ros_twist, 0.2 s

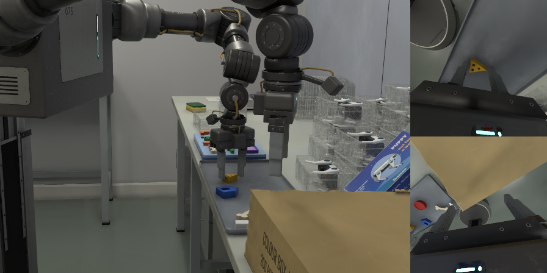R 582 -206 204, 0 0 -100, 0 -100 0, 110. L 419 278 28, 0 0 -100, 78 63 0, 47. Camera 656 -1138 452, -21 95 -22, 98 22 2

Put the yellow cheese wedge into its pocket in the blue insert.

right_twist: {linear: {x: 0.000, y: 0.000, z: 0.000}, angular: {x: 0.00, y: 0.00, z: 0.00}}
right_gripper: {position: 0.110}
left_twist: {linear: {x: 0.000, y: 0.004, z: 0.000}, angular: {x: 0.00, y: 0.00, z: 0.00}}
left_gripper: {position: 0.007}
